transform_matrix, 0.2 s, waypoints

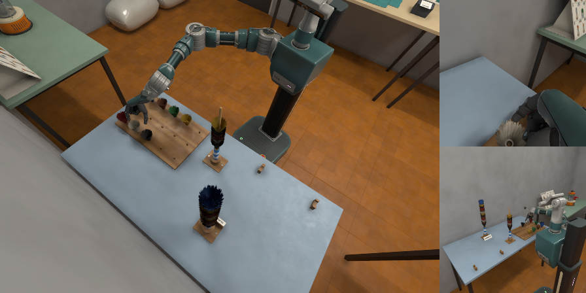R 745 -324 99, 38 26 -89, 56 -83 -1, 44, tips 15 6 125, 15 87 126, 6 44 74, -10 40 66, -22 39 59. Base. Camera 904 331 898, -38 -32 -87, -72 69 6
matrix: 0.738 0.559 0.377 0.745 0.495 -0.829 0.260 -0.324 0.458 -0.005 -0.889 0.099; gripper: 0.044; thumb: 0.015 0.006 0.125; index: 0.015 0.087 0.126; middle: 0.006 0.044 0.074; ring: -0.010 0.040 0.066; little: -0.022 0.039 0.059
base: 0.000 0.000 0.000

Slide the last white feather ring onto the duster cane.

matrix: 0.764 0.508 0.398 0.759 0.453 -0.862 0.229 -0.345 0.459 0.005 -0.888 0.080; little: -0.021 0.039 0.060
